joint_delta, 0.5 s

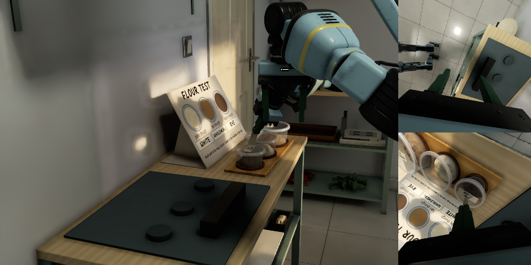R joints 136 37 -93 97 68 -99 30, 619 -250 951, 41 -36 -84, -35 79 -50, 0. L joints 155 35 -88 82 -66 114 142, 517 218 1123, 0 0 -100, 100 0 0, 66. Torso joints 309. Base. Camera 487 1179 1370, 22 -93 -28, -98 -22 -3

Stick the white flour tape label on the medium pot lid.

R516532493368574425529501 L502499501498501502500500 T498 B500500500
